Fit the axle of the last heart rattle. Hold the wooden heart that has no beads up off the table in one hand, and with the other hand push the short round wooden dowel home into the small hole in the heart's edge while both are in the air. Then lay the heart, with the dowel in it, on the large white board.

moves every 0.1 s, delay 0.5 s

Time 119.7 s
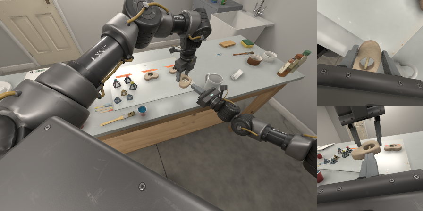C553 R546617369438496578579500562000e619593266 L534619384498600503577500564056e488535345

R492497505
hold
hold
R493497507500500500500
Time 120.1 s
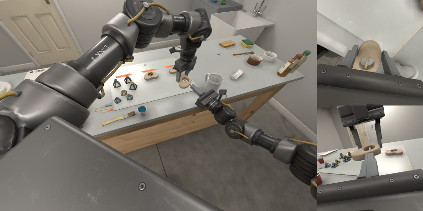C553 R545617369439491578579500562000e616596266 L534619383498600503577500563056e488535344

R491497509499500499500e493494510
R489497511e490495512
R488498512501499501500e486500512
R488497511e486502509
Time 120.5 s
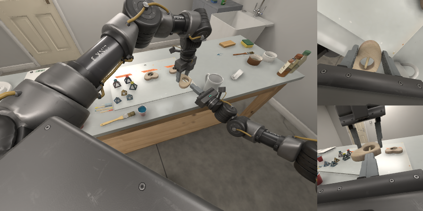C553 R545617370439494579579500561000e617594266 L534619383498600503577500563056e488535345

hold
hold
hold
hold
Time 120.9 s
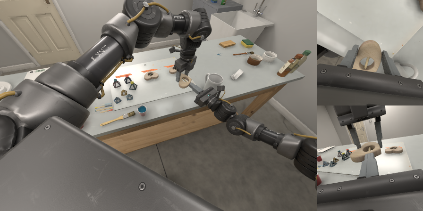C553 R544617371439495579579500561000e616593268 L533619384497600504577500564056e488535345

R500498496 L498506497
R509499484500500500540 L485511505
R519500473500500500540 L467516518
R525502467500500500540 L458517526499500499500
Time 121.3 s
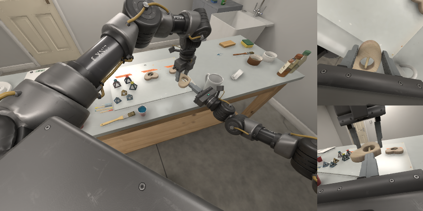C553 R544617372438494579579500562000e615593268 L533619384497600504577500564056e488535345

R525502468500500500537 L458522526
R522502472 L464526523499500500500
R517502479 L475529516499500500500
R512502485 L484530511
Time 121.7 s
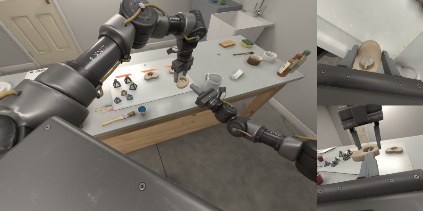C553 R547617366438495579579500562013e620593264 L527623387499600501578500563056e482537347

R506501491 L492528505
L496525502
L499519501
L500514500
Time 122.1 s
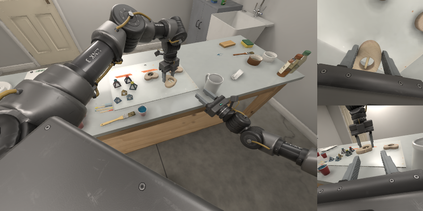C553 R556618355439495579579500561050e630592254 L513633396500600499578501563056e475544351

L500508500
hold
R500499500
hold
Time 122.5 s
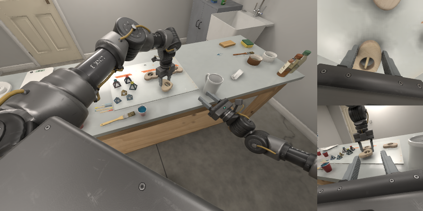C553 R558618353439495579579500562050e631592252 L511643397500600499578501563056e476552351

hold
L500499500500500500521
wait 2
L500500499
hold
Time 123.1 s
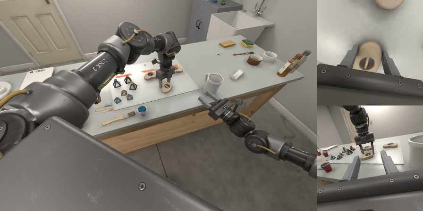C553 R558618353438495579579500562050e631592252 L511645397500600499578501563056e476553351

hold
L500492500
L500478500
L500461500
